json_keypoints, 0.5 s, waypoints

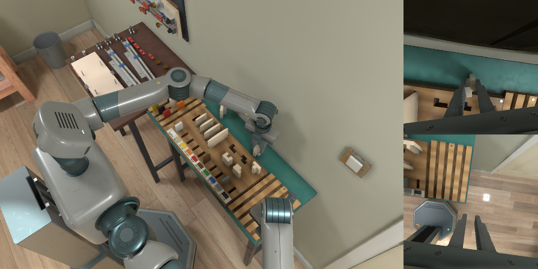R 407 -433 167, 0 0 -100, -1 -100 0, 21. L 679 -122 27, 0 0 -100, 28 -96 0, 25. Base. Camera 144 -550 1200, 28 46 -84, 80 -60 -6
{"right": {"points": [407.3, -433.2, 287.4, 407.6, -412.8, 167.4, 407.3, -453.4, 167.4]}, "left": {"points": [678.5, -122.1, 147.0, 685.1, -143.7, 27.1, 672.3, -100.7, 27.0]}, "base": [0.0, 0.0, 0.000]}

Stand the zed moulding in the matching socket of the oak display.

{"right": {"points": [407.1, -433.0, 287.5, 407.5, -412.7, 167.5, 407.2, -453.3, 167.5]}, "left": {"points": [654.2, -119.6, 214.7, 660.7, -127.4, 94.7, 648.4, -111.6, 94.7]}, "base": [-0.1, -0.1, 0.000]}
